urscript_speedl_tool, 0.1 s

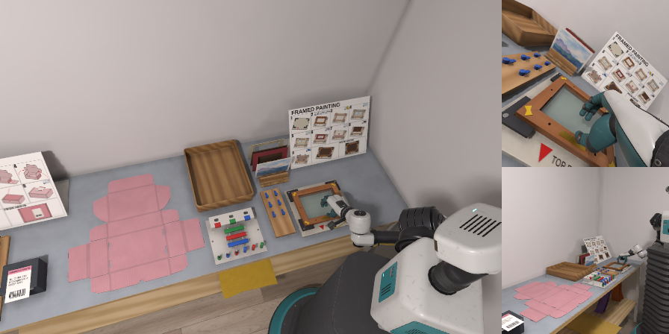R 408 1240 654, -9 97 22, -32 -24 92, 28, tips 15 24 124, 24 68 125, 6 66 125, -10 41 61, -22 40 56. Base. Camera 1292, 5 82 57, 100 -6 0

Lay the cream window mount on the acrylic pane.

speedl(in_tool([0.000, -0.015, -0.031, 0.00, 0.00, 0.00]), a=5)
rq_move(188)
set_thumb([0.000, 0.000, 0.000])
set_index([0.000, 0.000, 0.000])
set_middle([0.000, 0.000, 0.000])
set_ring([0.000, -0.003, 0.013])
set_little([0.001, -0.006, 0.011])
set_base([0.000, 0.000, 0.00])
